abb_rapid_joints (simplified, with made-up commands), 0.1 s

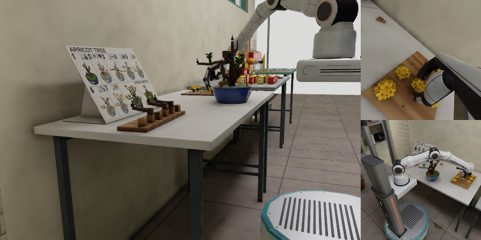R joints 46 66 56 30 57 -99, 672 -447 783, -2 7 -100, 98 20 -1, 53, tips 21 29 177, 33 102 178, 9 103 178, -14 57 94, -30 55 84. Torso joints 529. Base. Camera 128 1374 945, 39 -90 -19, -92 -39 -2
MoveAbsJ [46.2,65.8,56.3,29.9,57.2,-99.4], v10, fine, tool0;
g_MoveTo 52.5;
Set_thumb [21.4,28.7,176.7];
Set_index [33.3,102.1,178.0];
Set_middle [9.0,103.1,177.6];
Set_ring [-14.2,56.6,93.6];
Set_little [-30.0,55.3,84.2];
Set_torso [528.9];
Set_base [0.0,0.0,0.0];

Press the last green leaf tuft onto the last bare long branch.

MoveAbsJ [46.2,66.0,56.3,30.2,56.9,-99.6], v30, fine, tool0;
g_MoveTo 45.0;
Set_thumb [21.4,32.7,176.7];
Set_index [33.3,97.0,178.0];
Set_middle [9.1,99.0,177.6];
Set_ring [-14.3,56.7,93.6];
Set_little [-29.5,55.2,84.1];
